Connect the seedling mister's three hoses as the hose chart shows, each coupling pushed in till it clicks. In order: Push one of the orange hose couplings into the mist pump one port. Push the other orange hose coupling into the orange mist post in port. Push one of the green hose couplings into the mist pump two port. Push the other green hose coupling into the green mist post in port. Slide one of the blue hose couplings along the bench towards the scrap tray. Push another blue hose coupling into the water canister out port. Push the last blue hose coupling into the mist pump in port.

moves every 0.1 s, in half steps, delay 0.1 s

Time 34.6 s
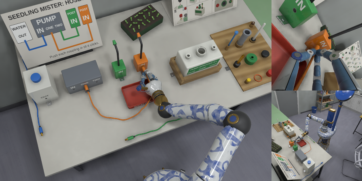C566 R517799404466528590576452543001t500490647i504502645m492506647e596734318

R487500522
R489500521
R488498523
R488500526
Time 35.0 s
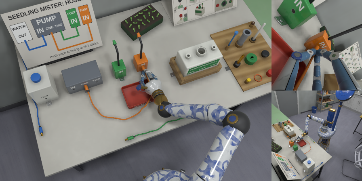C566 R517799406466527590577452543001t500490647i504502645m492506646e596734319

R487500529
R485500530
R485500533
hold
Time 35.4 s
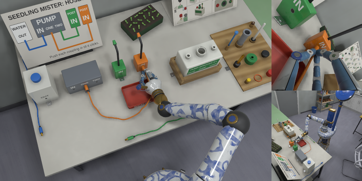C566 R517799406466527590577452543001t500490647i504502644m491505645e595734319

R498504504500500500500
hold
hold
hold
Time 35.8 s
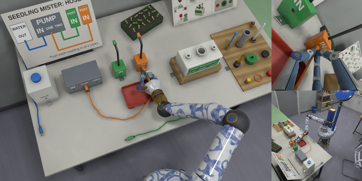C566 R517799406467528590577452543000t500490647i504502645m492506646e595733319

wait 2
R497502507
R497502502
R499502498
R500502496499500498500m509494495
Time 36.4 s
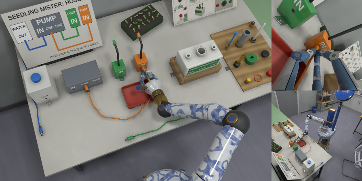C566 R517799405467527590577452543000t500490647i504502645m492506646e595734319

R501500495492500498500t500504498i499500499m505496497
R502496496485500495500t500496499i507504501m497500499
R501492497478500490500t500491500i511507502m492503500
R501490497473500490500t500491500i511507502m491504501
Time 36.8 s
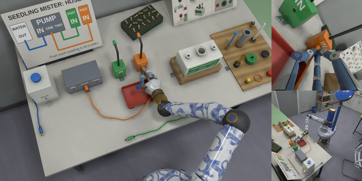C566 R517799405467533589576453545002t500489647i506503645m492506646e594729319

R501488497481500492500
R500486496
R502478492497498499500
R503468486498494501500
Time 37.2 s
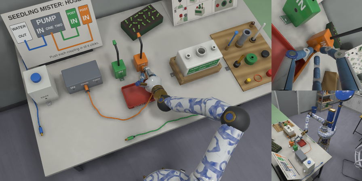C566 R517798404469545584573455551022t500481647i516509647m484510647e589718317

R503462475497486499500
R502462464496478498500
R499468452496472498500
R498474443495466499500
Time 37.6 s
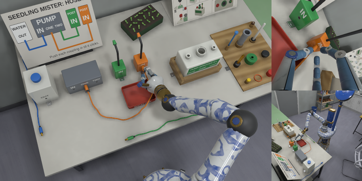C566 R517790399462547580568456559023t500480647i517510647m484510647e592710310

R498480438493462497500
R497486437495460496500
R496492435495460496500
R496494435495462496500
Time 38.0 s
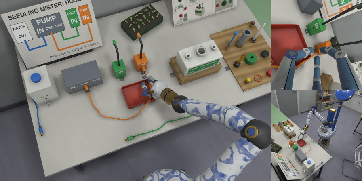C566 R516786385444551566549457576023t500480647i517510647m484510647e601707300

R496496435495460496500
R494498436495460496500
R494498436495460496500
R493498434497460495500
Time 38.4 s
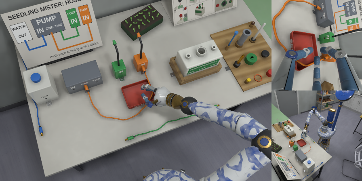C566 R515785371431555547525458587023t500480647i517510647m484510647e609710293

R494500436498462497500
R494504436497462495500
R494506436497460495500
R491508435497460495500
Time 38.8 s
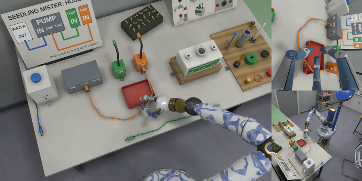C566 R514785356423558525499459591023t500480647i517510647m484510647e614713289

R492510437499460494500
R492514437499460494500
R492520440499462494500
R489528443499462494500
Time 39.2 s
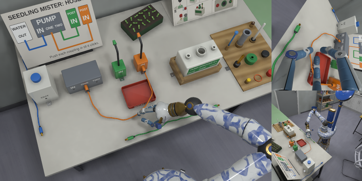C566 R512787342422562502471460587023t500480647i517510647m484510647e616716289

R486536450500462496500
R484542458501464495500
R484544470501470495500
R483544480500478496500
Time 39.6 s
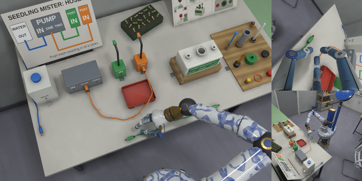C566 R510795330426565482448461576023t500480647i517510647m484510647e614720296

R488534488501486497500
R491522493
hold
R500502500499500498500
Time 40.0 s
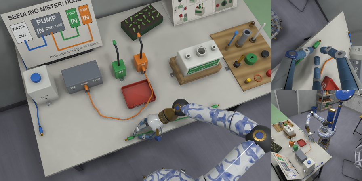C566 R507802327430566474439462569023t500480647i517510647m484510647e611724302

hold
hold
R496502498
R490508495
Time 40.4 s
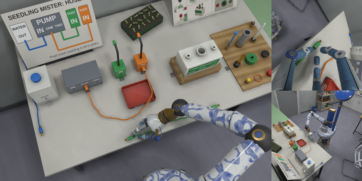C566 R507803327430567474438463569023t500480647i517510647m484510647e610724302

R486512492499500503500
R488516491
R491518493
R493516497
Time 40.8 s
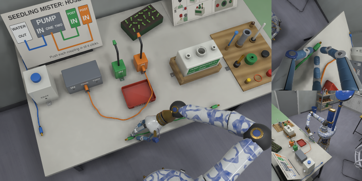C566 R505805326430566474439462570023t500480647i517510647m484510647e610726304

R496514498
R499510498
hold
Rt500499501
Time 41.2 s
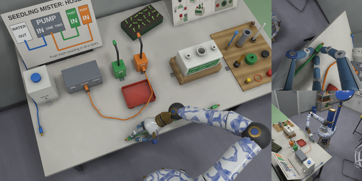C566 R504808325429566474439462570022t500482646i517510647m484510647e609727305

Rm500499500
Rt500498501m500499499
Rt500501501i497498500m503497500
Rt500504501i495497500m504497500
R498500501
R500500500t500504501i495497500m505497500
R500502500t500505500i495497500m505497500
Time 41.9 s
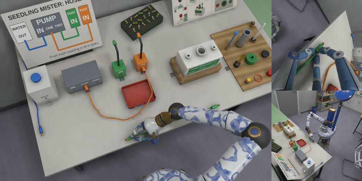C566 R504808325430566474439463570014t500486647i513508647m487508647e609727305

R500504500t500506500i495497500m505497500
Rt500501499i495497499m506497499
Rt500505498i494496497m506496497
Rt500508496i490494494m510493494
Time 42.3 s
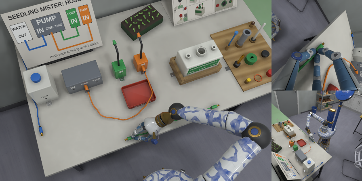C566 R504808325429566474439462570007t500489648i510506648m490507648e609728305

R499504498
hold
R500498500
R498490501
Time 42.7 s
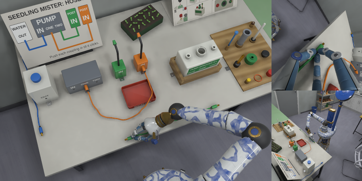C566 R504808325429566474439462570006t500490647i510507648m491506648e609728305

R498474501
R497460502
R491442508t500506497i497498498m507494495
R482432520t500505498i499499500m506495497
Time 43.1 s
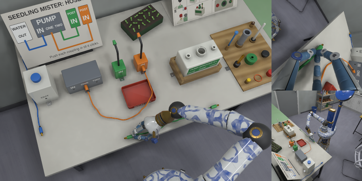C566 R503803325430566474439462570001t500490647i504503645m491507647e609724304

R468428533
R455432546i498498499m507494496
R445446556499508503500t500506497i497498498
R440462564500518504500t500507497i496498498m508493495
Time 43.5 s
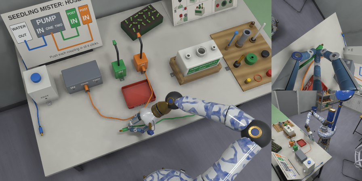C566 R497789332430566474439463570002t500490647i505503645m491507648e603717305

R442478563499530505500m509493495
R445492556499536505500
R453500549501540506500i497497498
R460506543501540506500t500507496
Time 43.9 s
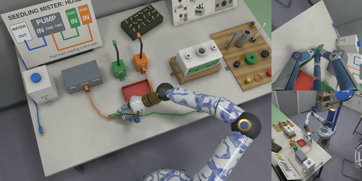C566 R485783345424564486453462580000t500491647i503503645m492507648e595714311

R466510537501540506500
R470512532501540506500
R472512526503540505500
R475514524502540503500
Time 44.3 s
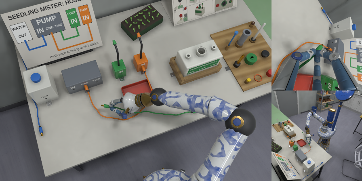C566 R476785354421561509479461590000t500490647i503502644m492507648e589710312

R477518523502540503500
R479518520503540505500
R481518519503540505500
R483518518502538503500
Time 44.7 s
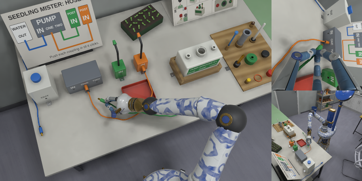C566 R471788360425558531507459591000t500490647i503502644m492506648e578704313

R483518518504540502500
R485516518504540502500
R486516515504540502500
R487516517504540502500
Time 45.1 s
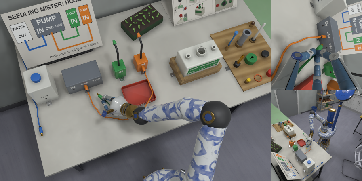C566 R467792364435555552533459585000t500490647i503502644m492506648e564700315

R486516515504540502500
R487516517505538501500
R489518516505538501500
R489518516505538501500
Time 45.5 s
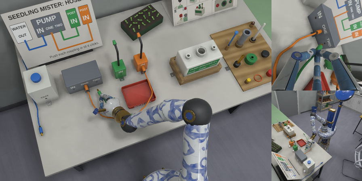C566 R464795369450552569555458572000t500490647i503502644m492506648e550702318

R490518518504532500500
R491518520502524499500
R494516518502514499500
R497510514
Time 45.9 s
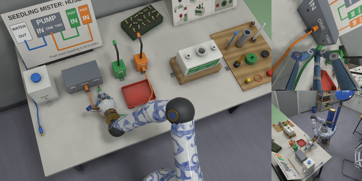C566 R462798373466550580570457557000t500490647i503502644m492506648e538707320

R499506505500502500500t500507497i499498499m507494495
R501502502500502500500
hold
Rm507494496
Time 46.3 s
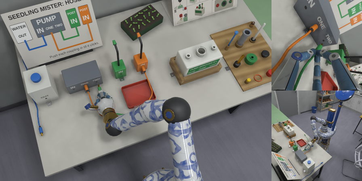C566 R462800375469550581572456554000t500490647i503502644m492507647e536709321

hold
hold
R499498505500496500500
R497498511500492500500
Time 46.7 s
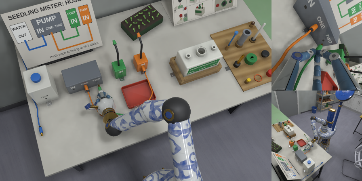C566 R462800375469550581572456554000t500490647i503503644m492507648e536709321

R497498514500492500500t500506498i500499500m506494497
R494498513498492501500t500505498m505495497
Rt500506497i499499499m506494496
R499500503500498500500t500506497i499499499
